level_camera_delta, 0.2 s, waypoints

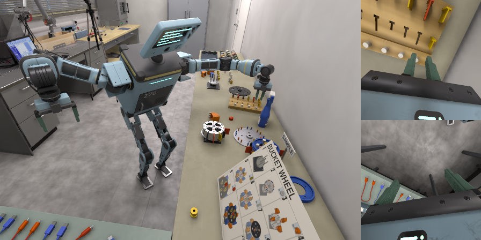R -482 468 630, 0 100 0, 77 0 64, 110. L 595 612 1200, -1 100 -1, 98 0 -20, 24. Base. Camera 708, 2 57 82, 100 -3 0

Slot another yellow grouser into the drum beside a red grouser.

R500500500 L524520512500512499500 B500500500
